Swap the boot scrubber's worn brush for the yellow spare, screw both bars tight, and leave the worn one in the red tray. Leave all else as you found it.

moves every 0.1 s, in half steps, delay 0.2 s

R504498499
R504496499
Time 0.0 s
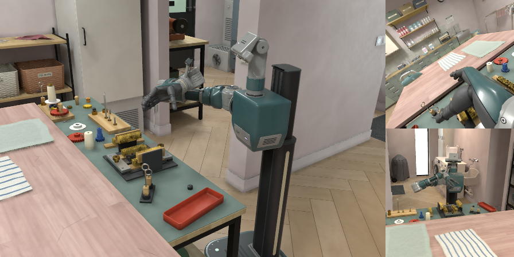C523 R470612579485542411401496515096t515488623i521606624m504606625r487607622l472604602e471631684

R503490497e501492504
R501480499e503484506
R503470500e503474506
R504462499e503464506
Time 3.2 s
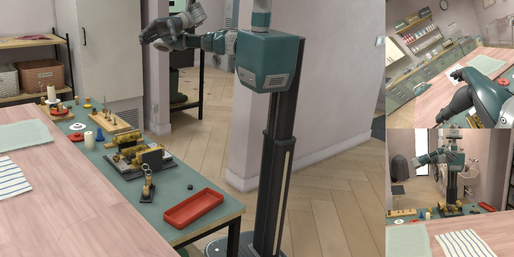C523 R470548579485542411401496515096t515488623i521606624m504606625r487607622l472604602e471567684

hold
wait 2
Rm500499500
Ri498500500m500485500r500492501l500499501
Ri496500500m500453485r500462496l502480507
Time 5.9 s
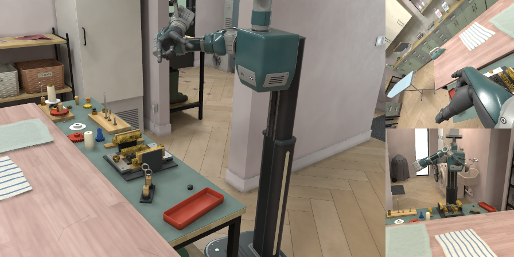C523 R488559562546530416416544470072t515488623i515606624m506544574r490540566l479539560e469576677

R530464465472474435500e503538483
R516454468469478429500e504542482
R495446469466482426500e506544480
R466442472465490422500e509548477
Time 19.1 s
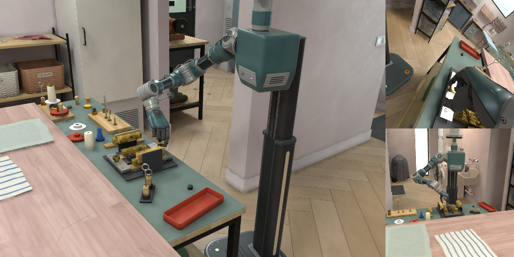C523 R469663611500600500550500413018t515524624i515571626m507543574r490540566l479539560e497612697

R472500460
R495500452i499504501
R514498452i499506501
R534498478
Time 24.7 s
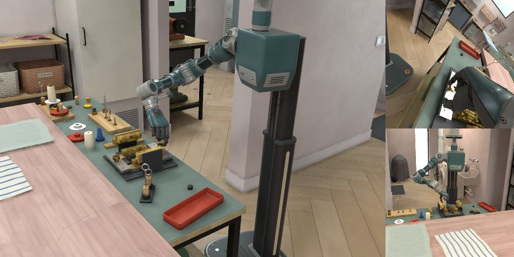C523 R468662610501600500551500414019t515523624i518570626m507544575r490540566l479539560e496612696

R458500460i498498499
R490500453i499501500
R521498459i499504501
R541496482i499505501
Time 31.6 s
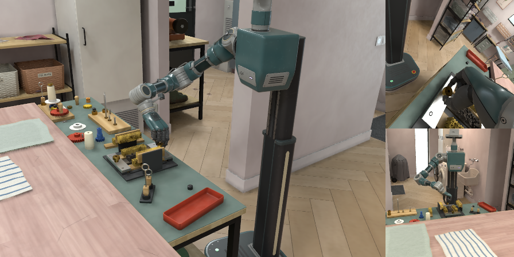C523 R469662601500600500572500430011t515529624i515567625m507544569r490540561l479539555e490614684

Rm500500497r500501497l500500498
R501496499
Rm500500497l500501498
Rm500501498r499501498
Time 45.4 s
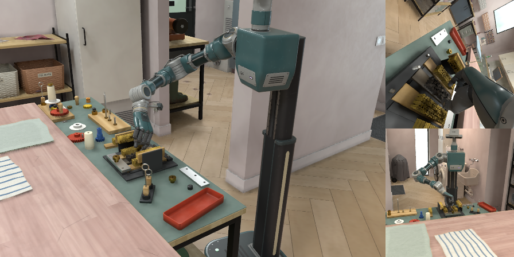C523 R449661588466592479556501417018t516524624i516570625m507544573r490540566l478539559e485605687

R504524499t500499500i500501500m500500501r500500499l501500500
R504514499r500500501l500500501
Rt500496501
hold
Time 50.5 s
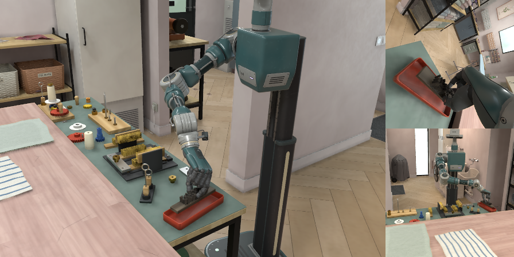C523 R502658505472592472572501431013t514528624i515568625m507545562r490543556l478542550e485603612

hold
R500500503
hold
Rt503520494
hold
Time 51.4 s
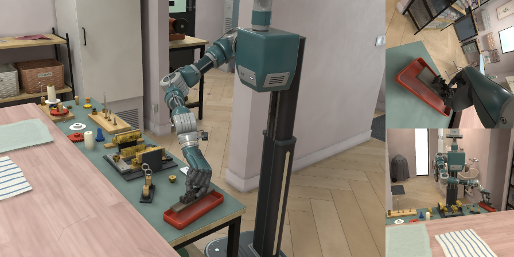C523 R502659505472592472572501430013t514528624i515568625m507545562r490543556l478542550e485604613

R504532501501502499500
R503530500
R504524501
R503512500
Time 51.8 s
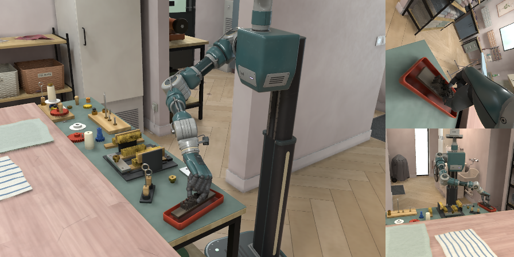C523 R503666506473593475571501429013t514528624i515568625m507545562r490543556l478542550e487607612

R501504501
hold
hold
R503498500t501510497i501489497
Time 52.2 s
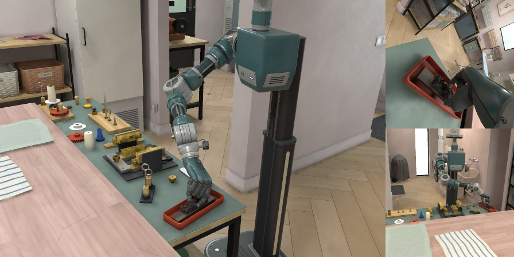C523 R503668506473593474571501429013t514528624i515568625m507545562r490543556l478542550e488608612

Rt500499500i500499500
R503496500i500501500
Rt500499500i500502500
R501498501t500499500i500502500
Rt500498500i500502500
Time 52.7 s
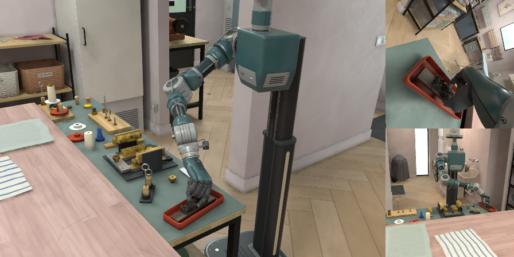C523 R503668506473593475571501429016t514526624i515569625m507545562r490543556l478542550e488608612

Rt500497500i500503500
Rt500496500m500499502r500499501l500499501
R501496501t501496500m500499506r500498504l501497503
R501478501t501495500i500503500r500499504l500499504
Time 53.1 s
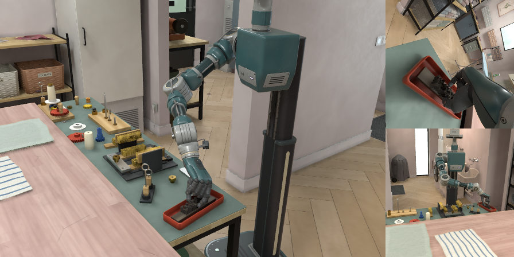C523 R503668506473593474571501429021t514523624i515573625m507545563r490543556l478542551e488608612

R497456508m500500506r500499507l500499503
R481440532499504501500m500500506l501500505
R466436559500506503500r500499505l501499504
R454432576500508503500m499500503r500500502l501500504
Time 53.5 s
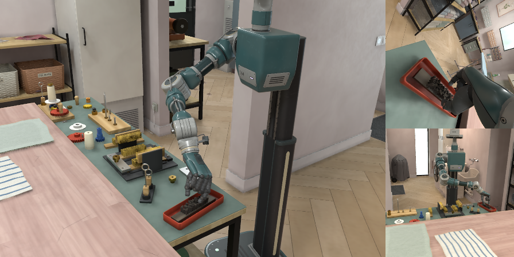C523 R501660508473593474570501429026t515519624i515575625m507544571r490541563l478539555e484605616

R453434580500508503500r500500501l500500502e451464579
R450444583500506503500m500500501
R447454586500506500500
R444466592500506500500
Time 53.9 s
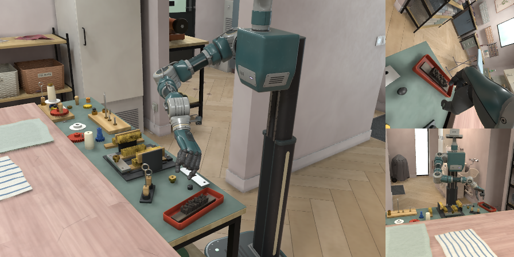C523 R490646527469592475566502425027t515518624i515576625m506544574r490540566l479539559e474598632

R443474593500506500500
R444482594500506500500
R441488594500506500500
R441492594500506500500
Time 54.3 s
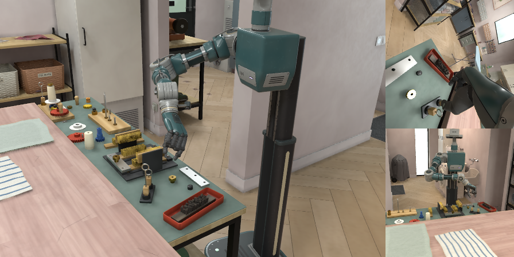C523 R479641544468592476563501422027t515518624i515576625m506544574r490540566l479539559e470595653

R441494594500506500500e508478593
R441498594501506499500e514480591
R441500594501506499500e518480586
R441502594500506500500
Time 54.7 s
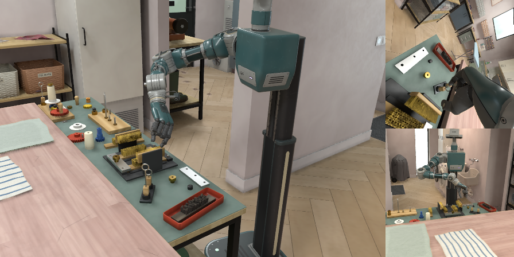C523 R466640564468592477559500420027t515518624i515576625m506544574r490540566l479539559e472591673

R441500594500506500500
R441500594500506500500
R441500594500506500500
R441500594500506500500
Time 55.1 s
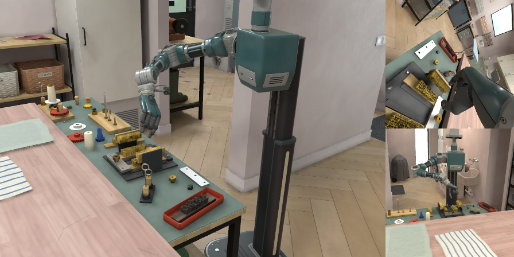C523 R454640585467592478556500417027t515518624i515576625m506544574r490540566l479539559e478588690

R441500594500506500500e529480552
R441504594500506500500
R441510594501506501500
R444522592503506500500
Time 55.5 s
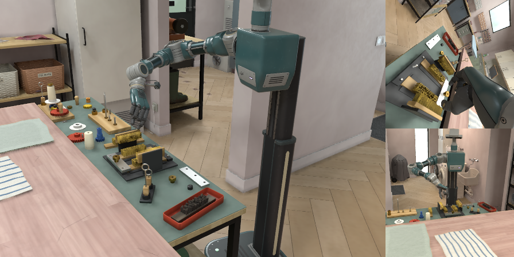C523 R440640607467592479552499415027t515518624i515576625m506544574r490540566l479539559e484585702

R446534587500508500500
R451554579501508501500
R461570566501508501500
R477574539501508501500e504520496
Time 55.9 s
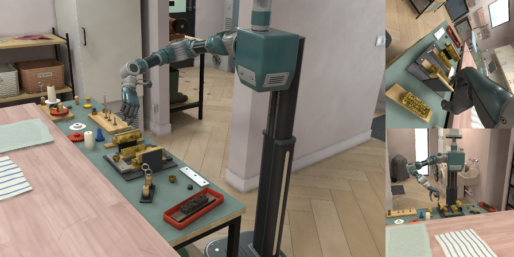C523 R430647624466592480548499412027t515518624i515576625m506544574r490540566l479539559e489586707

R491566517503506503500e499518490
R500540503
hold
hold
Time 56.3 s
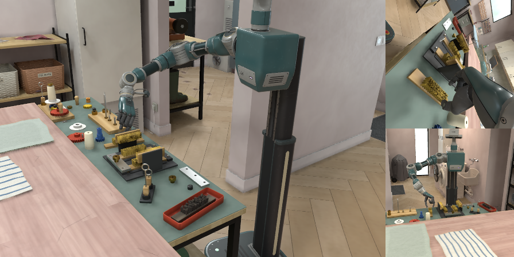C523 R426660630464592483545501411027t515518624i515576625m506544574r490540566l479539559e490589706

hold
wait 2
R503496497
hold
R503498497
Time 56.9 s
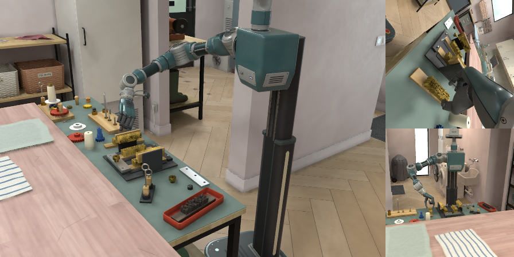C523 R426660630464592483545501411027t515518624i515576625m506544574r490540566l479539559e490589706

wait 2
R504510499t500505500i500495500
R504522499
R504526499i500495500
R504524499t500504500i500495500
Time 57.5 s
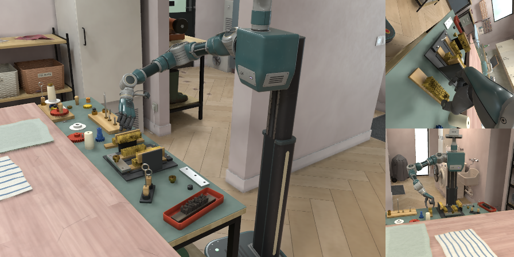C523 R427662629464592483545501411023t515520624i515573625m507544574r490540566l479539559e490590705

R504524499t500504500i500495500
R504522499t500504500i500495500
Rt500501500i500498500
Rt500507498i501493498m500500499
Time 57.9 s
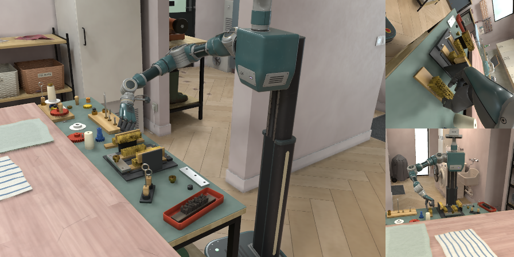C523 R427668629464592483545501411016t515525624i515568626m507544574r490540566l479539559e490593704

R501500499t501515496i502485496m500500497r500500497l500500498
Rt502521493i503479493l501500497
Rt502520494m500500497r500500497
R503494500t502521494m500500497r500500497l501501498
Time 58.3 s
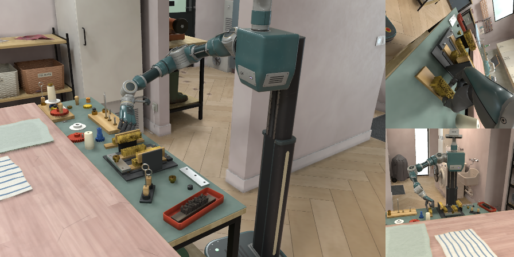C523 R427668629464592483545501411013t515527624i515566625m507544571r490540563l479539557e490593704

R504470499m500500497r500500497l500500498
R503442497501498499500m500500497l500500498
R503410497m500500497r500500497l500500498
R504392493504498499500e496454516
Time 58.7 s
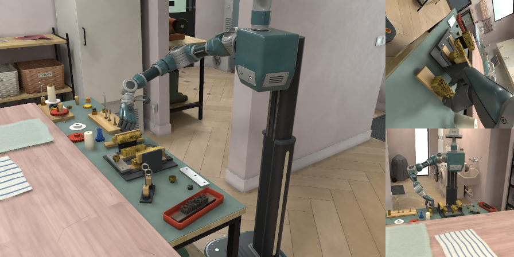C523 R427661629465592483546501411013t515527624i515566625m507544568r490540560l479540554e490591705

R516390476506498497500m500500497r500501497l500501498e491456508
R531404452509496494500e482466493
R547434428513494493500e472482474
R557460410514492494500m500501498r499501499l500501499e465492462
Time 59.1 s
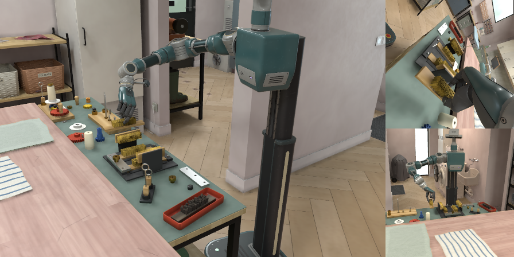C523 R430642625467593486547503412013t515527624i515566625m507544565r490541557l479540552e488582707

R564482400513492493500
R564492400513492493500
R564504400514492492500r500502499
R563514404514492492500
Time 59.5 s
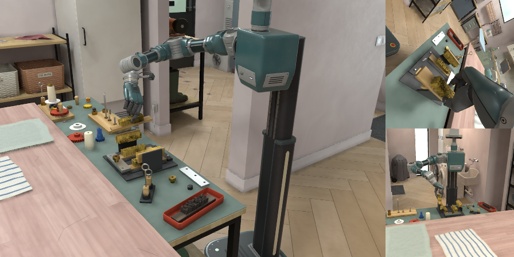C523 R443637603472596495553510416014t515527624i515566625m507545563r490542556l478541551e480582697

R551542424511494492500
R534566449510496493500e483526446
R519574476507496496500e493526465
R506564492e500524480
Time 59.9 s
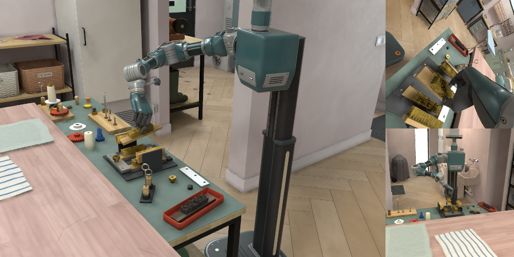C523 R452647589478598502557515419014t515527624i515566625m507545563r490543556l478541551e474587682

R501550499
R503538500
R504520499
hold
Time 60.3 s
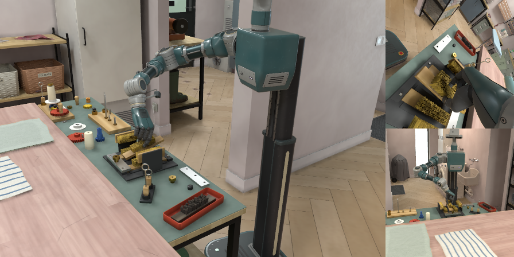C523 R452656589478598502557515419014t515527624i515566625m507545563r490543556l478541551e474591679

hold
hold
R501498499
R500502497501500499500
R501506496503498497500
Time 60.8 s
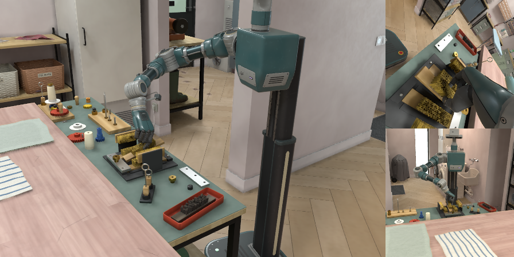C523 R452657589478598502557515419014t515527624i515566625m507545563r490543556l478541551e474591679

R501510496503498497500
R500510497
R500506494
R500504492
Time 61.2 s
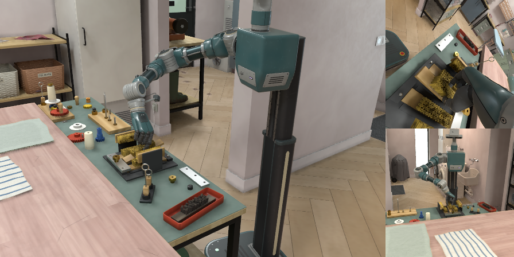C523 R452659589480598504558515420014t515527624i515566625m507545563r490543556l478541551e474592677

R500502492497502497500
R497500494492504494500
R494500500486504491500
R491502503484504490500
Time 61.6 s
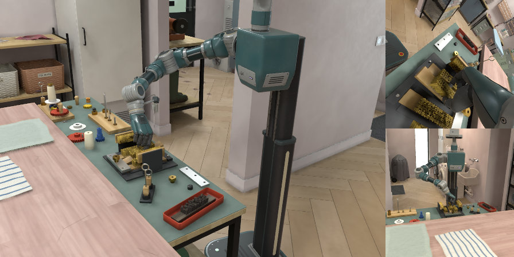C523 R451660587482598501558512419014t515527624i515566625m507545563r490543556l478541551e474593677

R492502500487504493500
R490500496
R493502496497500503500
R496504496496500507500
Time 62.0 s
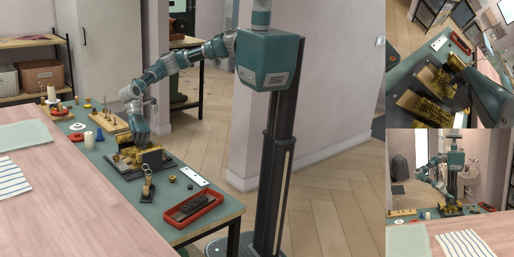C523 R449661587487599493556502417014t515527624i515566625m507545563r490543556l478541551e476596678

R499508499493500510500
R501510501493500513500
R503510500493500513500
R503510500493500513500
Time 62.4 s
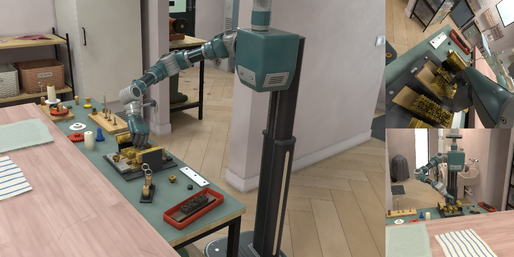C523 R448662587481598489556502417014t515527624i515566625m507545563r490543556l478541551e477597680

R504510499491500514500
R506512500493500513500
R507510501491500511500
R507508501493500510500
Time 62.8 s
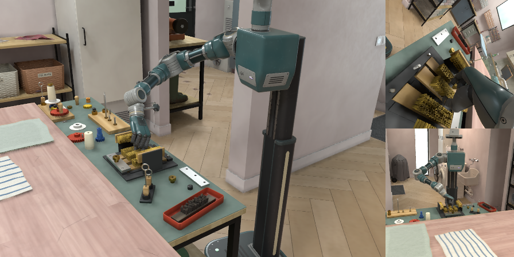C523 R448664587472595484556502417014t515527624i515566625m507545563r490543556l478541551e479598684

R506506500496500507500
hold
hold
hold
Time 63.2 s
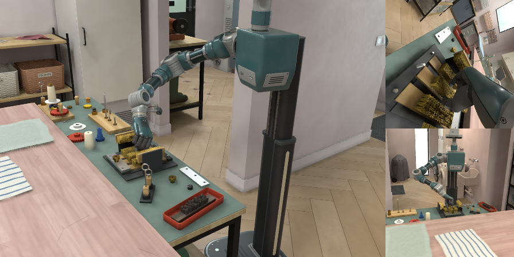C523 R448666587467592480556502417014t515527624i515566625m507545563r490543556l478541551e480599686

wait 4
Rt500510497i502489497
R501498499t501500500i500499500
Rt500499500i500501500
Rt500499500i500502500
Rt500499500i500502500
Rt500499500
R504494499t500498500i500502500
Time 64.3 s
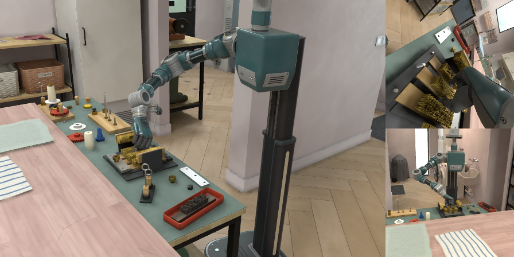C523 R448666587467593481556502417018t516524624i515569625m507545563r490543556l478541551e480599686

R504476499500502500500t500493500i500507500m500499504r500498504l500499502e496484507
R509452497497508497500m500499506r500499503l501498505e493472513
R520424489496524490500m500500506r500498507l500499504e496468521
R537410480493540482500m499500506r500500504e500474523
R558424468492552477500m499500505r500500504l500500502e508502514
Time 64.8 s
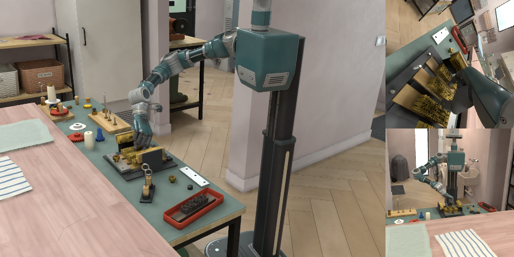C523 R450657586469593482549499413027t515518624i515576625m507544568r490542560l478540555e479595688

R572448459492558477500m500499504r500500502e516532502
R584470454493562476500m500500502r500500502e517550486
R585482452494562477500m500500502l500500502
R589496448496564479500m500500501r500499501
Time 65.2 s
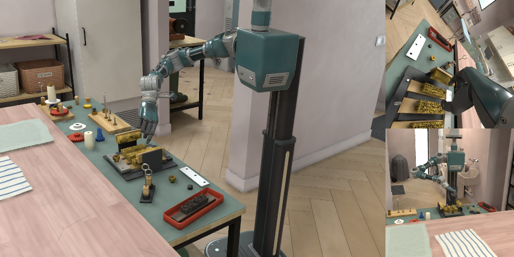C523 R463645579477596487511490401028t515517624i515576625m506544573r490541564l478540557e482599689

R592510445496568479500r500499501
R595524445497570480500r500499501l501500501
R592540448499570482500
R587556451502570482500l501499501
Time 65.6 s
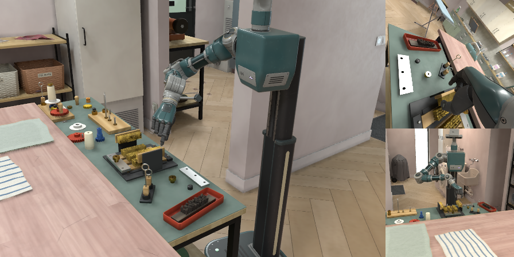C523 R480646570486599493469488406028t515517624i515576625m506544574r490540565l478540559e487617674

R581570454504566484500
R571574461504556487500
R555568471504546490500e563546438
R535548482503530494500
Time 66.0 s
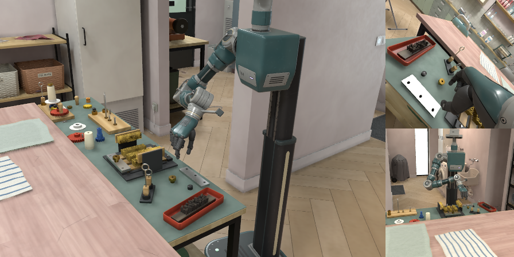C523 R497658560495600498428495431028t516517624i515576625m506544574r490540566l479539560e503635655

R516524490
R504506499503502500500
hold
R501498499500500500500
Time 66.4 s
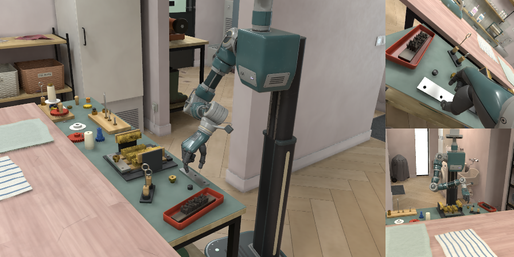C523 R503666557499600501417499445028t516517624i515576625m506544574r490540566l479539560e508638650

R503506497
R503516500
R504524501
R503526500
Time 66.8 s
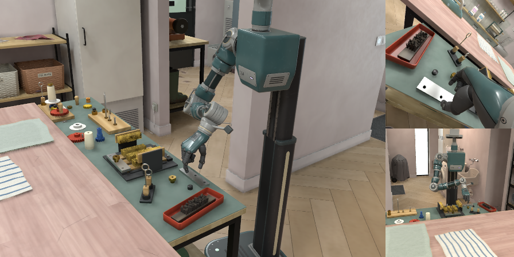C523 R503667557499600500416499445028t516517624i515576625m506544574r490540566l479539560e508638650

R503526500
R501522499
R503516500
R501508499
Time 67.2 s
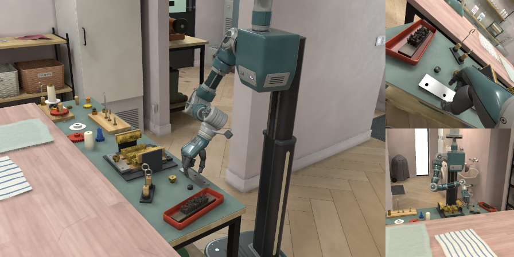C523 R503672558499600501417499445028t516517624i515576625m506544574r490540566l479539560e510639651

hold
R501500499t499500500
hold
Rt499505500i500495500
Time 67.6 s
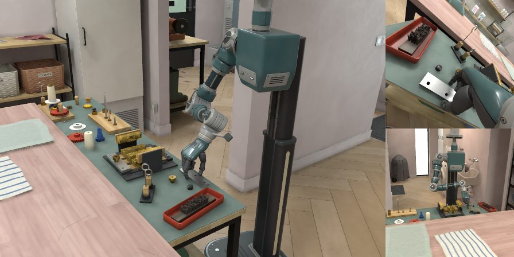C523 R503674558499600501417499445028t515517624i515576625m506544574r490540566l479539560e510639652

R503502500t500505500
Ri500495500
R501502499t500504500i500495500
Rt500504500i500495500
Rt500505500i500499500
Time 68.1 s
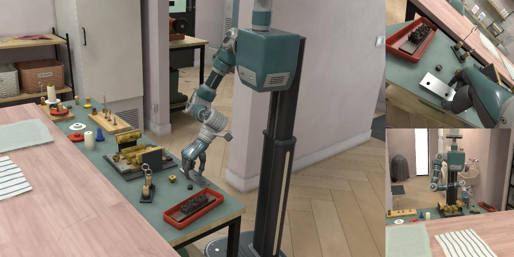C523 R504674558499600500417499445023t515520624i515571625m506543574r490540566l479539560e510639652

Rt501504499i501497499
Rt501508498i501493498m500500498r500500498l500501498
Rt501512497i501488497m500500497r500500497l501500497
Rt501512498m500500497
Ri501490498m500500497r500500497l501500497
R503494500m500500497r500500497
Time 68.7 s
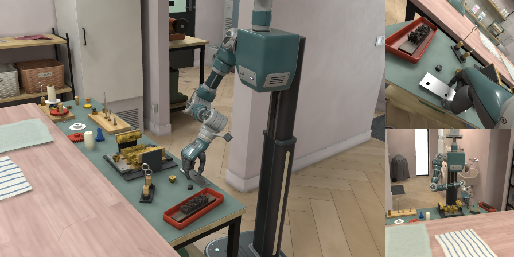C523 R503674558499600501417500445021t515521624i515569625m506544572r490540564l479539558e510639652

R501480501m500500497l500500498
R494456506m500500497r500500497l500500498
R484430518e472482503
R474416531m500500497r500501497l500501498
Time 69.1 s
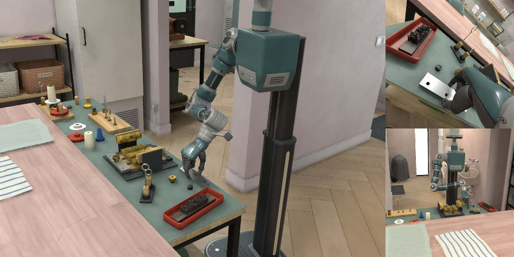C523 R503671558499600501417499445020t515522624i515569625m506544568r490540561l479539555e509639651

R466412542
R457424554m500500497l500501498
R446440565
R439462575m500501498r499501499l500501499e467466578
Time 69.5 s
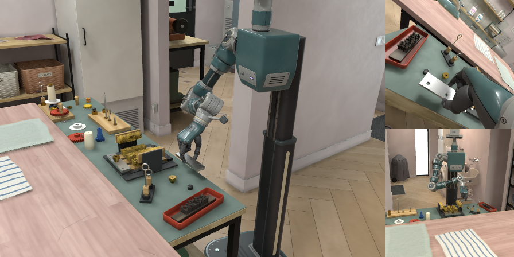C523 R497655565499600500416499445020t515522624i515569625m507544565r491541558l479540553e502634656

R435478579e474462593
R433492580e485460599
R433502580r500502499e497458602
R436516577e508456599
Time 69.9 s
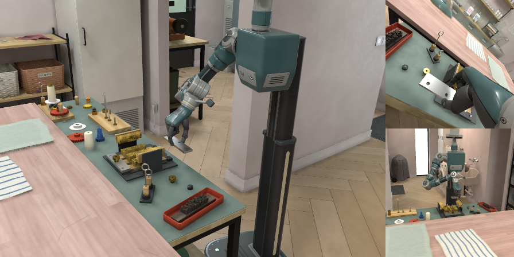C523 R483647581499600500416499445021t515522624i515569625m507545563r490541557l478541551e497627674

R439534572e518458592
R452548556500502500500e522470571
R472556534e521488541
R490546513
